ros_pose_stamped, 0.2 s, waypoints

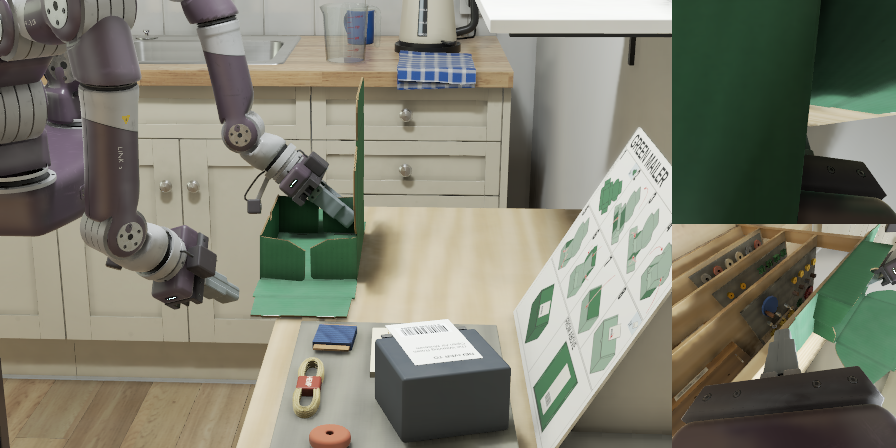R 370 -244 831, 50 62 -60, -1 70 71, 0. L 517 115 834, 78 -4 -63, 5 100 0, 7. Base. Camera 624 -1667 1380, -7 95 -30, 100 7 -1
right_pose: {position: {x: 0.3701, y: -0.2436, z: 0.8310}, orientation: {x: 0.096, y: 0.891, z: 0.375, w: 0.239}}
right_gripper: {position: 0.0000}
left_pose: {position: {x: 0.5167, y: 0.1145, z: 0.8342}, orientation: {x: 0.021, y: 0.902, z: -0.011, w: 0.430}}
left_gripper: {position: 0.0070}
base: {forward: 0.0000, left: 0.0000, turn_left: 0.000}

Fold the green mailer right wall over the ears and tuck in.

right_pose: {position: {x: 0.3711, y: -0.2434, z: 0.8304}, orientation: {x: 0.096, y: 0.891, z: 0.375, w: 0.239}}
left_pose: {position: {x: 0.5151, y: 0.1158, z: 0.8252}, orientation: {x: 0.022, y: 0.898, z: -0.010, w: 0.440}}
left_gripper: {position: 0.0072}
